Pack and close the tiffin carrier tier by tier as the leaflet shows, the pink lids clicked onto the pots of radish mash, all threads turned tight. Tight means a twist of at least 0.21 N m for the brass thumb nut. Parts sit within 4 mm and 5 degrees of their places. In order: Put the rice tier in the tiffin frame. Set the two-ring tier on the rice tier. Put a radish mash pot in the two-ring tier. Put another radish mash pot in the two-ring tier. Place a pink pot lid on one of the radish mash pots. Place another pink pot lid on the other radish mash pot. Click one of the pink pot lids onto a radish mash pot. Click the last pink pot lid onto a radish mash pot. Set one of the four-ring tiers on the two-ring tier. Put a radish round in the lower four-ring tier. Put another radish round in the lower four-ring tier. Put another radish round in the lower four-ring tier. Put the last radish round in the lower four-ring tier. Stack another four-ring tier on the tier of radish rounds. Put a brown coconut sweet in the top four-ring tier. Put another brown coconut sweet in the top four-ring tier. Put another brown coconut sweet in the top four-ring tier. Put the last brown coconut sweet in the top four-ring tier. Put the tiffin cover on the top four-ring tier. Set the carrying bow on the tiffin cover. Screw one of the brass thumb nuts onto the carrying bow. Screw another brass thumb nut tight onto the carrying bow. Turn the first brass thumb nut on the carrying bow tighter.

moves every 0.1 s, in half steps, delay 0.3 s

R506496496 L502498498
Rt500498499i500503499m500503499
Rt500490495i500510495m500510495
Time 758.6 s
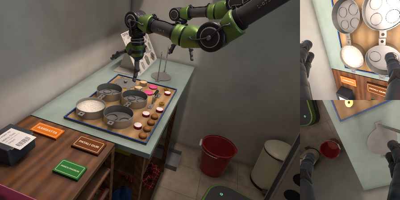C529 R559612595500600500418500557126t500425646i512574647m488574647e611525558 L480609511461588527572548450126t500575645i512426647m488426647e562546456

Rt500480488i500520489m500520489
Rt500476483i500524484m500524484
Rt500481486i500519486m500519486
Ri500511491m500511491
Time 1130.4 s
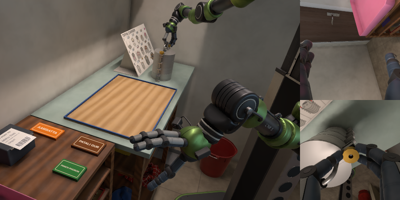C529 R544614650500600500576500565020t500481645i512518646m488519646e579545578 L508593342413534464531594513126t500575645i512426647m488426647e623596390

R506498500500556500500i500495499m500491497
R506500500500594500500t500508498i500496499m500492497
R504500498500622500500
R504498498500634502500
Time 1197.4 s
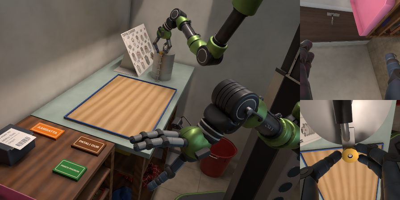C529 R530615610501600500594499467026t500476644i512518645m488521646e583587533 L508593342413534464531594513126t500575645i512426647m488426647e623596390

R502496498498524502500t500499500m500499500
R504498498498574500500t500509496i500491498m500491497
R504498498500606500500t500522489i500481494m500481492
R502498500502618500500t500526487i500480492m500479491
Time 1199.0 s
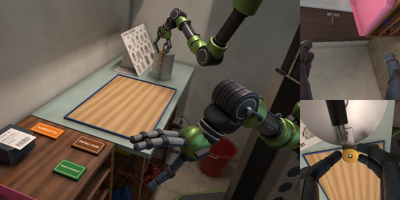C529 R530615610501600500593499464026t500477644i512520646m488521646e584588531 L508593342413534464531594513126t500575645i512426647m488426647e623596390

R502498498500434500500
R502498498500414500500
R502496498498426500500
R502496498498456502500
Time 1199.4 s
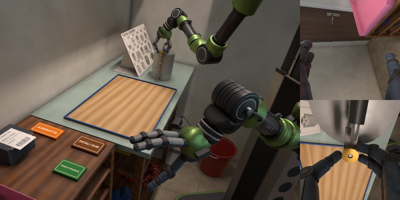C529 R530615610500600500599500489026t500477645i512520646m488521646e583586534 L508593342413534464531594513126t500575645i512426647m488426647e623596390

hold
hold
hold
Rt500501500
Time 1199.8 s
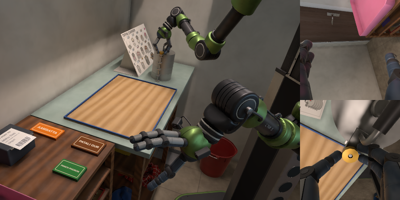C529 R530615610500600500596500527027t500477645i512521646m488522647e581583540 L508593342413534464531594513126t500575645i512426647m488426647e623596390

R504498500500502500500t500500501i500497501m500495500
R504500500500506498500t500498501
R504500500502526498500i500497501m500495500
R502500498502562498500t500505499i500498499m500497499
R502500498500594498500t500516494i500490496m500489496
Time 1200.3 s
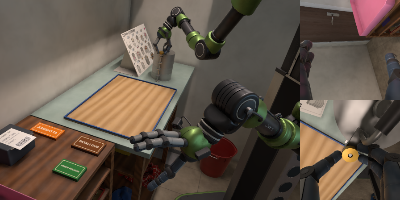C529 R530615610500600500595500531026t500477645i512521646m488521647e581583540 L508593342413534464531594513126t500575645i512426647m488426647e623596390

R502498498500614500500t500525489i500484493m500482492
R502498500502620500500t500524489i500483493m500481492
R502496500502622502500t500524489i500482493m500480491
R502496500502604502500t500513495i500490497m500489496
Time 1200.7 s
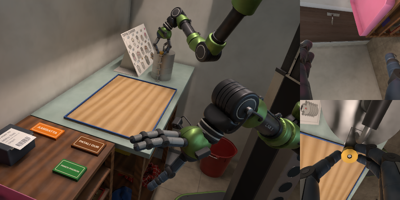C529 R530615610501600500600499502022t500478645i512516646m488518646e582585536 L508593342413534464531594513126t500575645i512426647m488426647e623596390

Rt500501500i500499500m500499500
R502496500502522502500t500498500i500502500m500501500
R502496498502492500500t500497500i500503500m500501500
R502498498502476500500
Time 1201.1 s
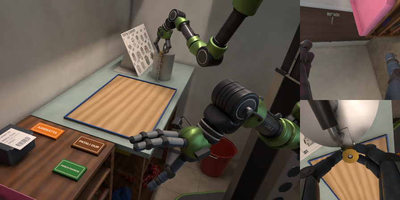C529 R530615610501600498579498439019t500480644i512516645m488517646e583588529 L508593342413534464531594513126t500575645i512426647m488426647e623596390

R502498498502470500500
R502498498500468500500t500501500
R502498498500468500500t500502500m500500499
R502498498500458500500
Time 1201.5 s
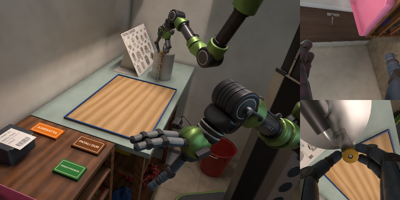C529 R530615610501600499575499434025t500477644i512518646m488520647e583589528 L508593342413534464531594513126t500575645i512426647m488426647e623596390

R502498498500438500500
R502496498498418500500
R502498498498408502500
R502498498498420502500t500498501i500497501m500497501
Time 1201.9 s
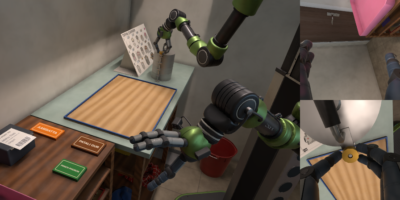C529 R530615610501600500587499452025t500478644i512519646m488520646e583588530 L508593342413534464531594513126t500575645i512426647m488426647e623596390

Rt500497501
R502496500500494502500m500497501
R502496500500540500500t500504499i500496498m500498499
R502498500500572500500t500518494i500486494m500488495
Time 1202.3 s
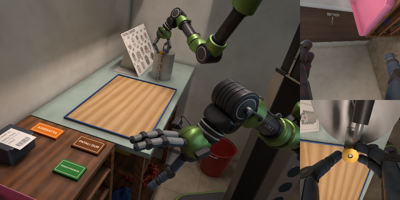C529 R530615610501600500600499497025t500477644i512519646m488520646e583586535 L508593342413534464531594513126t500575645i512426647m488426647e623596390

R502498498500590500500t500529487i500478490m500479490
R502496498502596500500t500524489i500482492m500480491
R502496498502598500500
R502496498502584502500t500513495i500490496m500489496
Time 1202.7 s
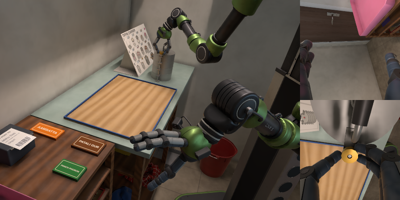C529 R530615610501600499599499486021t500478644i512516646m488518646e583586534 L508593342413534464531594513126t500575645i512426647m488426647e623596390

R500496496502554502500t500501500i500501500m500498500
R500496494502524502500t500498501i500504501m500499500
R500496494t500497501i500505501m500500499
R500496496500498500500m500499499
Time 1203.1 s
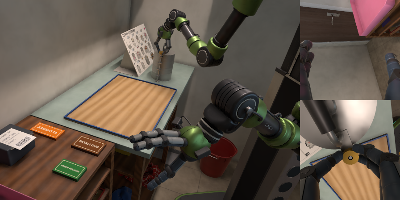C529 R531615611501600499578498437018t500480643i512512645m488519646e583588529 L508593343413534464531594513126t500575645i512426647m488426647e623596390

hold
R502498498500480500500
R502500498500446500500t500501499
R502498498500414500500i500499499
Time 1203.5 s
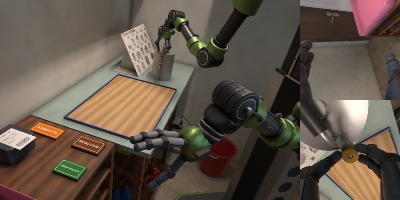C529 R530615610500600500571500430025t500477644i512518646m488521646e583589528 L508593342413534464531594513126t500575645i512426647m488426647e623596390

R502498500500394500500t500502500
R502496500500386502500t500502500
R502498498500384502500
R502496498500402502500
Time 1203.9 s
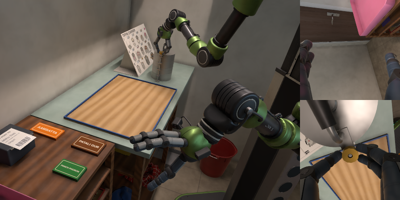C529 R530615610501600499586499450025t500477644i512519646m488520646e583588530 L508593342413534464531594513126t500575645i512426647m488426647e623596390

R502496498498436502500t500502499i500499500
Rt500503499
hold
hold
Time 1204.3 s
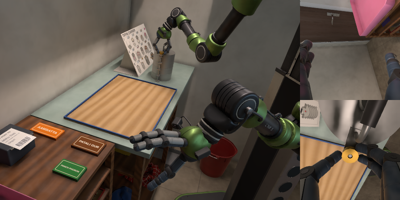C529 R530615610501600501599499512025t500478644i512518645m488520646e582585537 L508593342413534464531594513126t500575645i512426647m488426647e623596390

hold
hold
hold
R504498498502502500500t500497501i500497501m500496500
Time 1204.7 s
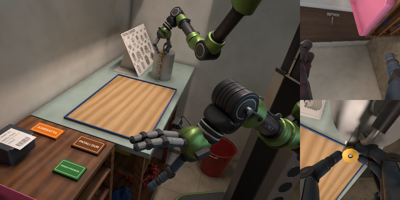C529 R530615610501600500597499525024t500478644i512519645m488520646e582584539 L508593342413534464531594513126t500575645i512426647m488426647e623596390

R504498498502504500500
R504498498502508500500t500497501i500497501
R502498498500512502500t500504499i500497499m500497499
R502498498500520502500t500518494i500488495m500488496
R502498498500530500500t500529487i500479490m500479491
R502498498500538500500t500531484i500476488m500476488
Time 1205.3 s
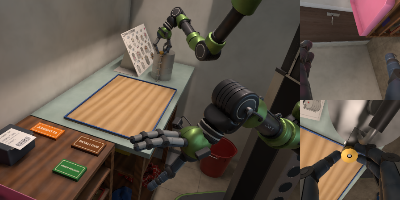C529 R530615610501600500597499523025t500476645i512517647m488518646e582584539 L508593342413534464531594513126t500575645i512426647m488426647e623596390

R504496498500542500500i500475488m500474488
R504496498500544500500i500476489
R504496496500542500500
R502496494502534500500i500480490
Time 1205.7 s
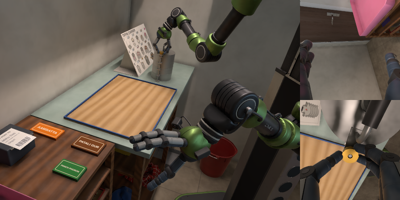C529 R530615610501600500600499505019t500480644i512515645m488517646e582585537 L508593342413534464531594513126t500575645i512426647m488426647e623596390

R502496494502526502500
R502496494500520502500
R502496494500516502500i500481491m500472487
R502496494500516500500
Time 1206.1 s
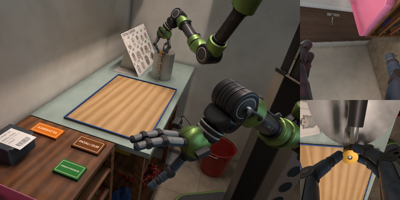C529 R530615611501600500599499483018t500480643i512511645m488518646e583587534 L508593342413534464531594513126t500575645i512426647m488426647e623596390

R502496498500498500500
hold
hold
hold
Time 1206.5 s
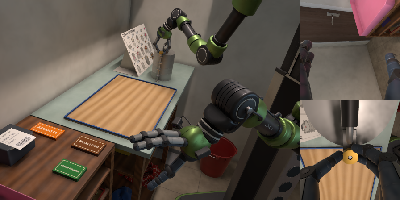C529 R530615611501600500597499475017t500480643i512511645m488518646e583587533 L508593342413534464531594513126t500575645i512426647m488426647e623596390

hold
Rt500522491i500486494m500478491
Rt500508497i500495498m500492497
Rt500499500i500501500m500501500
R502498496t500498500i500502500m500502500
Rt500497500i500503500m500502500
hold
Rm500501500
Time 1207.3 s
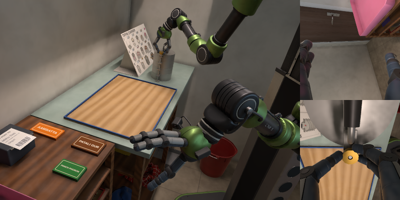C529 R530615611501600500598499478021t500479644i512513645m488520647e583587533 L508593342413534464531594513126t500575645i512426647m488426647e623596390

Rt500501500
Rt500503500
Ri500500499
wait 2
R504478498t500498500i500508500m500504500
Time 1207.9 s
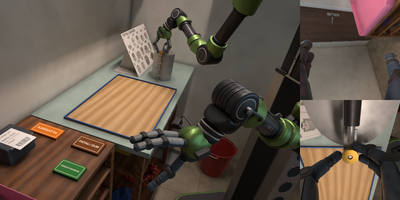C529 R530615610501600500598500478024t500478644i512516645m488522647e583587533 L508593342413534464531594513126t500575645i512426647m488426647e623596390

R506458496t500496501i500511501
R511436487504500504500t500490501i500515501m500507500
R520426471510502507500t500492501i500509501
R537430444521502513500m500504500
R553438417529502518500
R564446400533500520500
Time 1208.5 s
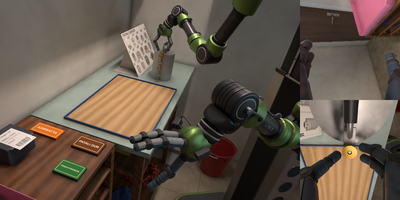C529 R531610610500600501598500478035t500474645i512526646m488526647e583587534 L508593342413534464531594513126t500575645i512426647m488426647e623596390

R566452398533498522500
R555462415527498518500
R540474437521498513500
R524484465
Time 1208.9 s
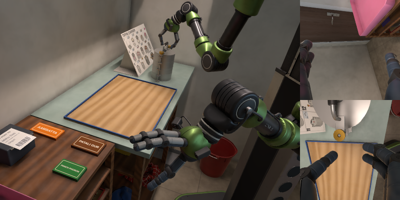C529 R537599599491598516597512478044t500469645i512530646m488530647e590592520 L508593342413534464531594513126t500575645i512426647m488426647e623596390

hold
hold
R502500500
hold
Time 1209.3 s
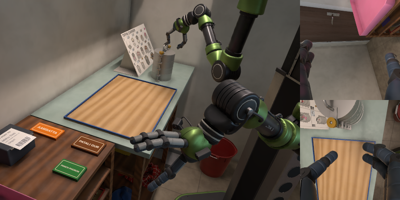C529 R545594587483594529595523481044t500469645i512530646m488530647e598595503 L508593342413534464531594513126t500575645i512426647m488426647e623596390

hold
hold
hold
R504500502
hold
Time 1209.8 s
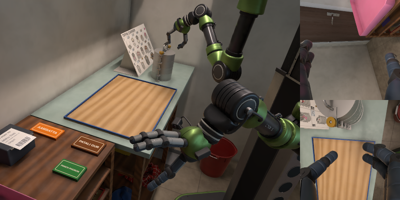C529 R545594587483594529595523482044t500469645i512530646m488530647e599595503 L508593342413534464531594513126t500575645i512426647m488426647e623596390

hold
hold
hold
hold
hold
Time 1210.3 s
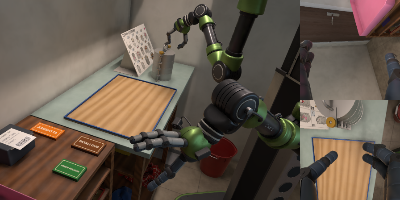C529 R545594587483594529595523482044t500469645i512530646m488530647e599595503 L508593342413534464531594513126t500575645i512426647m488426647e623596390

hold
hold
hold
hold
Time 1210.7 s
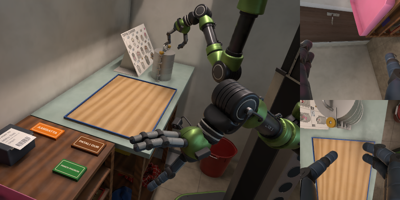C529 R545594587483594529595523482044t500469645i512530646m488530647e599595503 L508593342413534464531594513126t500575645i512426647m488426647e623596390

hold
hold
hold
hold
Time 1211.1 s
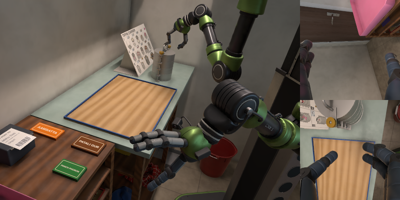C529 R545594587483594529595523482044t500469645i512530646m488530647e599595503 L508593342413534464531594513126t500575645i512426647m488426647e623596390

done
